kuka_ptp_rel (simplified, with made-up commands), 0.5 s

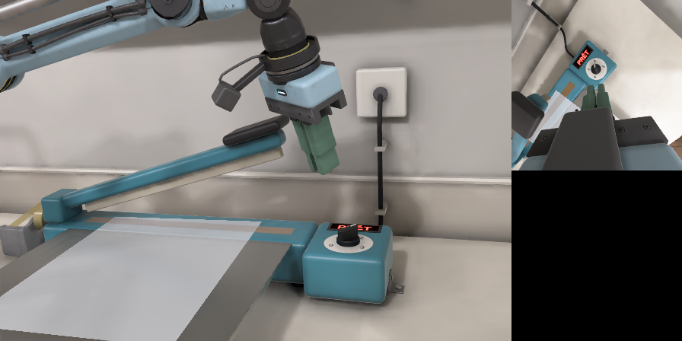R joints -11 55 77 15 77 -41, 575 169 205, 17 30 -94, 77 -63 -6, 7. Camera 718 -471 378, -33 91 -27, 94 32 -7

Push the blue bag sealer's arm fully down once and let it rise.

PTP_REL {A1 -2.17, A2 -16.33, A3 -2.11, A4 7.73, A5 -0.14, A6 1.34}
GRIP(0.1)
